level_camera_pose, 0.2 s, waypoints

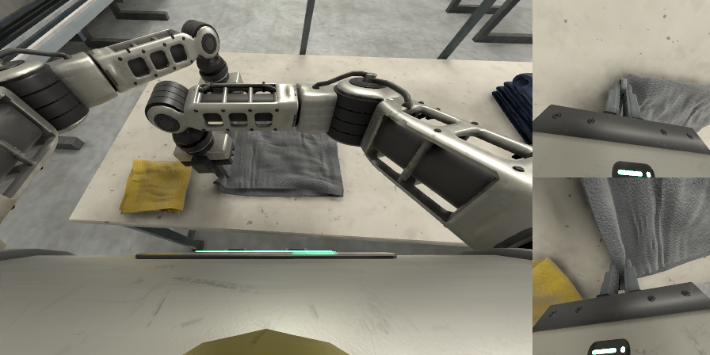R -111 401 226, 18 98 -1, 98 -18 -6, 11. L -102 401 431, 18 98 -1, 98 -18 -5, 8. Base. Head 0 62. Camera 1230, 0 88 47, 100 0 0
R472600307518598499598482494011 L475600358518598499598482495008 B500500500 E500500

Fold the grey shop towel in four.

R474597307516599499599484494006 L476597358516599499599484495005
